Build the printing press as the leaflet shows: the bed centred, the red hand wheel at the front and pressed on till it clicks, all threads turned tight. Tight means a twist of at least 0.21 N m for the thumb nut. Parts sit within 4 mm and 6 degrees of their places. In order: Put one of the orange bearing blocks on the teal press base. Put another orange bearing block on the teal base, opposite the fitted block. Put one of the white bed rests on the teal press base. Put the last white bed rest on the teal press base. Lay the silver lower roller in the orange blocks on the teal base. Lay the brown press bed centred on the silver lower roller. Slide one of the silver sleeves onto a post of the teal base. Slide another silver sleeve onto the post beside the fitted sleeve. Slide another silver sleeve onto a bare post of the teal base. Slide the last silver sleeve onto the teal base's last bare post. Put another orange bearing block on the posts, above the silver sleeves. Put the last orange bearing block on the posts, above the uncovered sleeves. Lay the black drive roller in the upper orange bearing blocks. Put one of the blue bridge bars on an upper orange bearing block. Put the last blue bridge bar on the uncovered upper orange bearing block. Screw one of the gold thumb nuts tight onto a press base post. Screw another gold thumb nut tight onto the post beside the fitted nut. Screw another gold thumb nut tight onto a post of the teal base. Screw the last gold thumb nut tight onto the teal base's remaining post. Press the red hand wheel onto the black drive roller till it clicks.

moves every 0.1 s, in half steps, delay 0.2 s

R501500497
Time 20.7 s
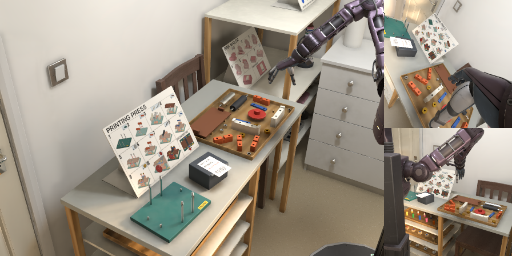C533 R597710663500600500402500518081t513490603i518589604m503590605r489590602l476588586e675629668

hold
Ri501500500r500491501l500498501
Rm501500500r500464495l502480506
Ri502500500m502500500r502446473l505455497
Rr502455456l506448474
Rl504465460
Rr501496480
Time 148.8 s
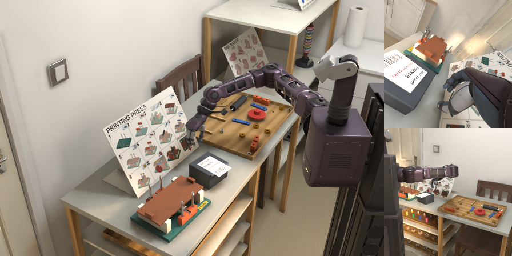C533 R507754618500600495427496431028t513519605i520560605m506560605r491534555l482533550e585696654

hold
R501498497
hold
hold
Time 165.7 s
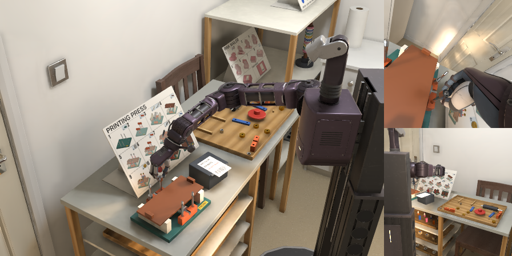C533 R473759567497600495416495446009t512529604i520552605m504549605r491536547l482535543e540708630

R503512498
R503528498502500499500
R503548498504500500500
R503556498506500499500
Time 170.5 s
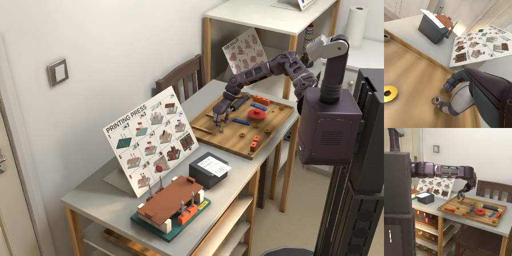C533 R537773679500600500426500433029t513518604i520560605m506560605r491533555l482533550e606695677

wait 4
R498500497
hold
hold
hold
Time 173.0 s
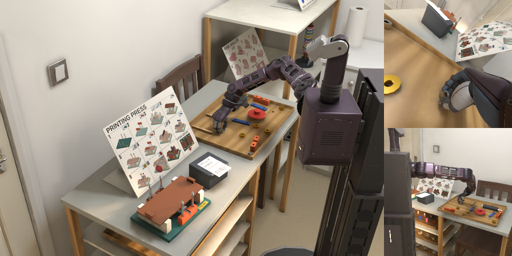C533 R537782680500600500426500432014t513525604i520552605m505552605r491533555l482533550e602700677

hold
Rt500507498i500496499r500500498l501501498
R501490497r500500498
R501474497t500508498i499495498r500500498l500500498
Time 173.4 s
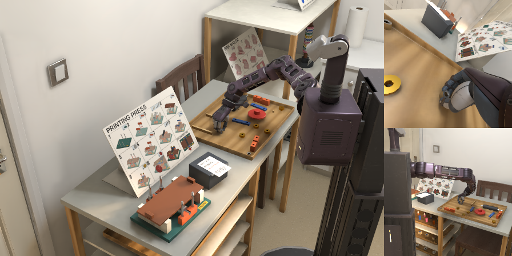C533 R537782680500600500426500432011t513527604i520551605m506550604r492533553l482533548e602700677

R497446488m499496499r500500498l500500498
R493420474t501509498r500500498
R483412447498500501500r500501498l500500498
R475426419i500495499r500501498
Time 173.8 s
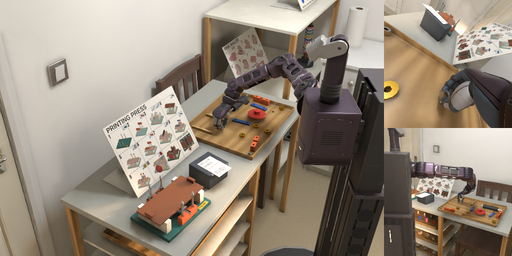C533 R536776679500600500426500432010t512527604i520551605m505549605r492533550l482534545e604698677

R469450397t501509497l500501498
R464470386t501510497i499494498m500496498r500501499
R464480381t501511497m500495498r500501499
R463484377i499493498m500494498
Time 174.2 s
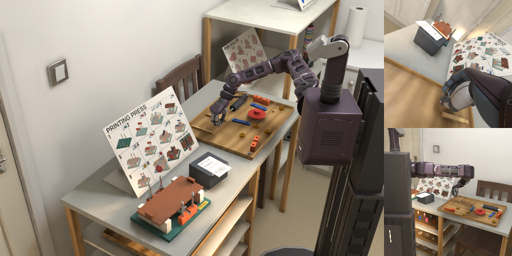C533 R532763663500600500427500432009t513528604i520551605m505549605r492534548l482535543e608693678

R463484377t501512496i499493498r500501499
R464486378e445516494
R464486378e435512491
R464486378500498500500
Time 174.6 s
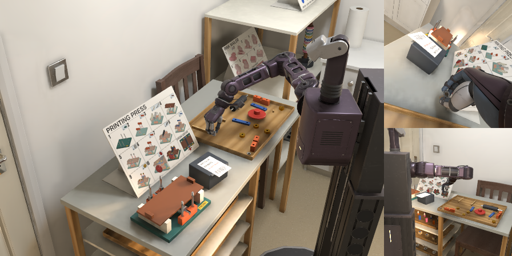C533 R525760640500600500427500432009t513528604i520550605m505549605r492535547l482535543e602696677

R465486380
R466486377
R464486378
R465486380
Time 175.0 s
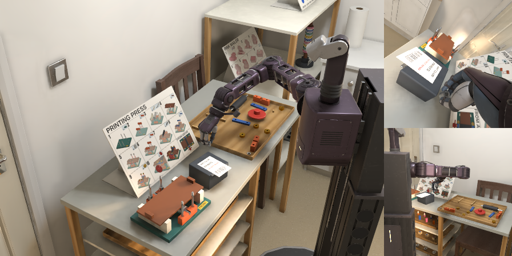C533 R518757615500600501427501431009t513528604i520550605m505549605r492536547l482535543e584700673

R465486380
R465486380
R465486380
R465486380e413512425
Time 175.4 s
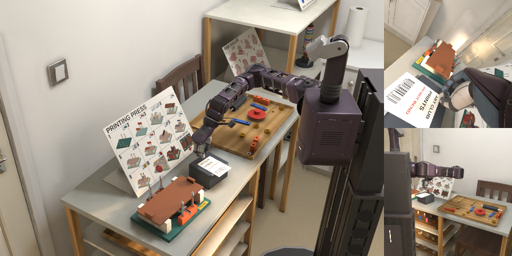C533 R512755595500600501427501432009t513528604i520550605m505549605r492536547l482535543e571704666

R468484381e417508415
R466484382e421504408
R466486382e429502405
R465486380e436498401
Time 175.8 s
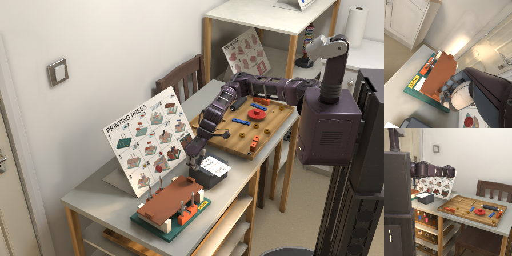C533 R505752572500600500427501432009t513528604i520550605m505549605r492536547l482535543e553706651

R465488380
R466488382
R470494391
R476504409
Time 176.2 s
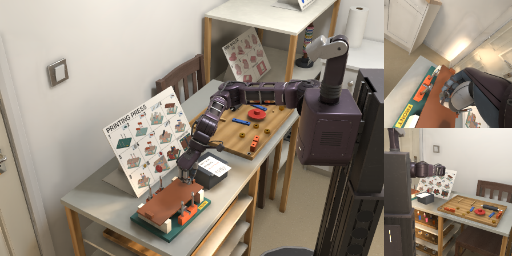C533 R498750546500600501427501432009t513528604i520550605m505549605r492536547l482535543e538707626

R483512435
R490518461t500511497m500493497
R497516483
hold
